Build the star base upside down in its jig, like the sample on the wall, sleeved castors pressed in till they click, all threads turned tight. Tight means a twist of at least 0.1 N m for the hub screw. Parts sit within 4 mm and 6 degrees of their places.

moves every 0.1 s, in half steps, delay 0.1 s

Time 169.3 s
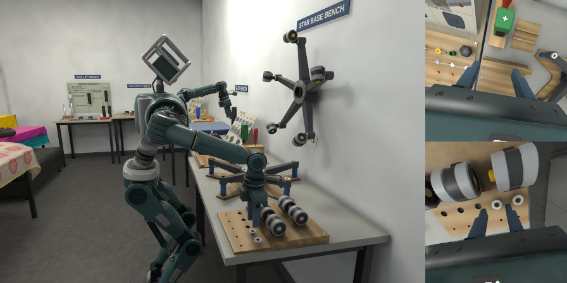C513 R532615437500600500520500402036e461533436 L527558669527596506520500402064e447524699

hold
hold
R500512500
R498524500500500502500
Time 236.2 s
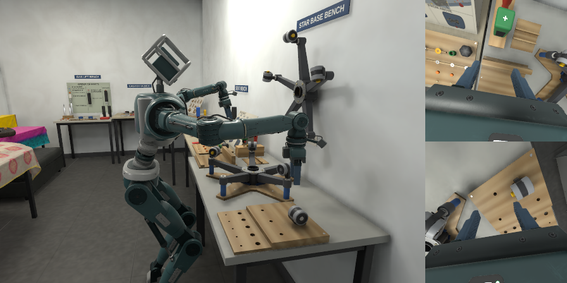C513 R574588460504600501492501400067e497539451 L527558669527596506520500402064e447524699

R520556420498456498500
R514558454498474498500
R506550483
R502530498
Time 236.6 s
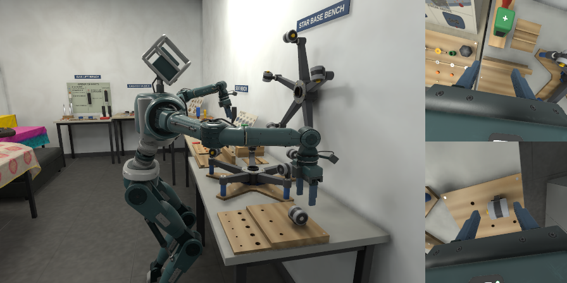C513 R578599446505600502519501402067e500541454 L527558669527596506520500402064e447524699

hold
hold
hold
hold
R498518502498498500500
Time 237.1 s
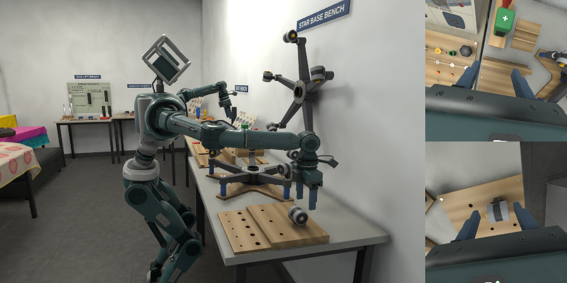C513 R578601446505600501519500402067e500543454 L527558669527596506520500402064e447524699

R496536501
R496546499
R498544498
R500542500
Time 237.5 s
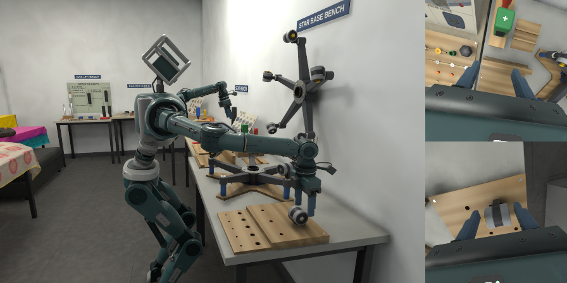C513 R577608446505600501520499402067e500545454 L527558669527596506520500402064e447524699

R500536500500500500460
R500522500498500500460
R500508500500500500460
R502500500500500500460
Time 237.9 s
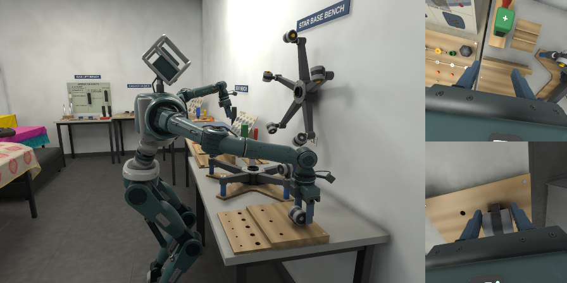C513 R577615446505600500520499402052e501547455 L527558669527596506520500402064e447524699

R500498500500500500460
R500498500500500500490
R500496500500500498490
R500480500500500500490
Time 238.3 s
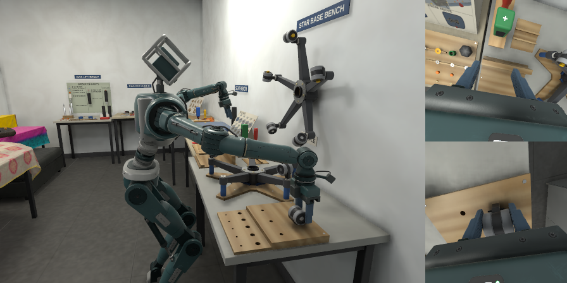C513 R577615446505600500520499402049e501547455 L527558669527596506520500402064e447524699

R498460500
R498440500500500500500
R498426500
R497408504500496500500
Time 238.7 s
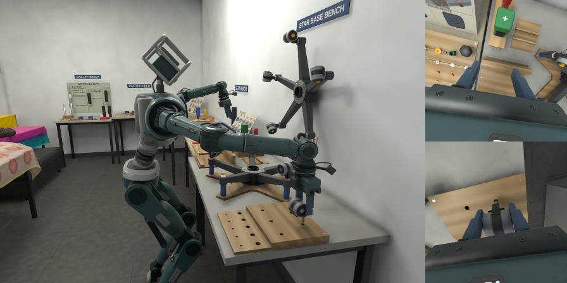C513 R577605446506600500520499402049e500545453 L527558669527596506520500402064e447524699

R494400509500486500500
R477412524500460500500
R459436541500432502500
R447464550498416502500
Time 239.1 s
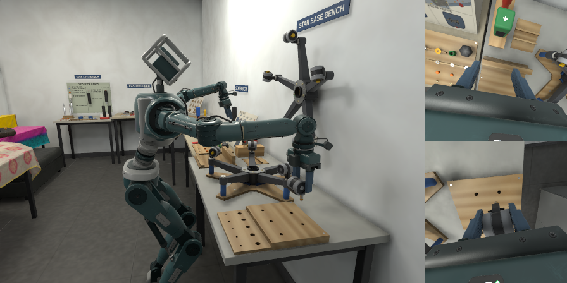C513 R572585451506600501547498412049e495538449 L527558669527596506520500402064e447524699

R444486556498410502500
R442500555500408502500
R442502555500408502500
R442502555500408502500
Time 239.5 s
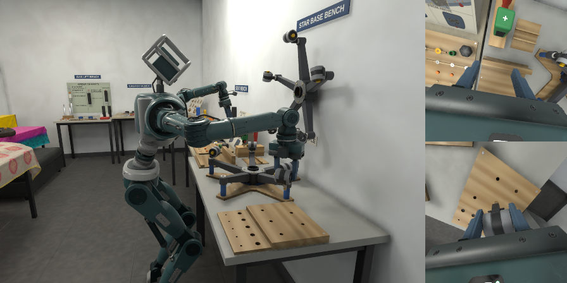C513 R562583461504600502587498451049e488538445 L527558669527596506520500402064e447524699

R442502555500410502500
R442502555500410502500
R442500555498408502500
R444500554498408502500
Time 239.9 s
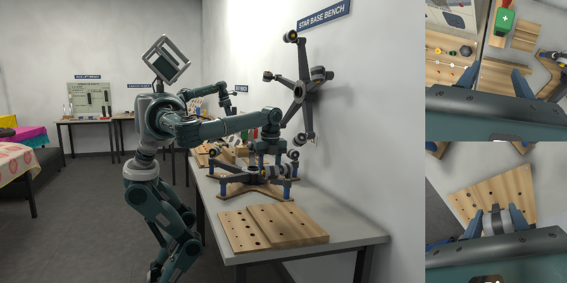C513 R549583472501600503599498516049e481538441 L527558669527596506520500402064e447524699

R444500554498410502500
R444500554500410500500
R444500554500408500500
R444500554500408500500
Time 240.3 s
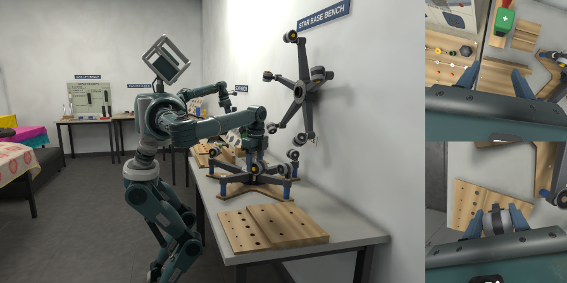C513 R537583484500600502567499574049e477537440 L527558669527596506520500402064e447524699

R444500554498410500500
R444500554498410500500
R444500554500410500500
R444500554500408500500
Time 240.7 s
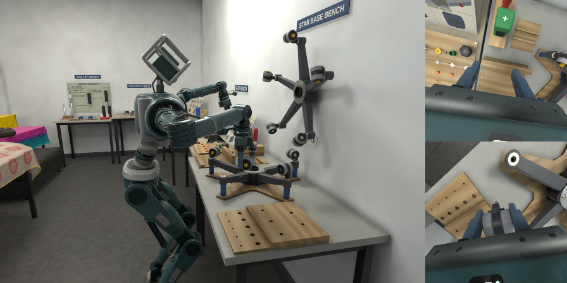C513 R525583495499600500507500600049e476537439 L527558669527596506520500402064e447524699

R444500554500410498500e509494504
R446500552500412498500e515494505
R449504551500416500500e521496508 Le500498498
R464516535500440500500
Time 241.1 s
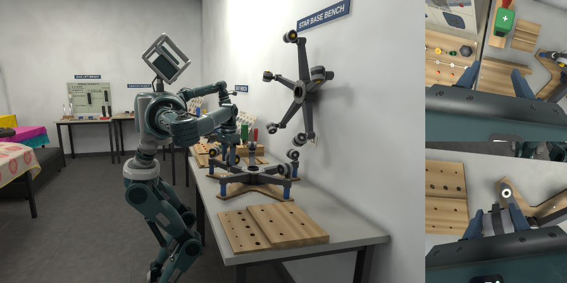C513 R513584506500600500444500583049e478536440 L526558669527596506520500402064e447523699

R479522520500466500500
R490518508500486500500
hold
hold
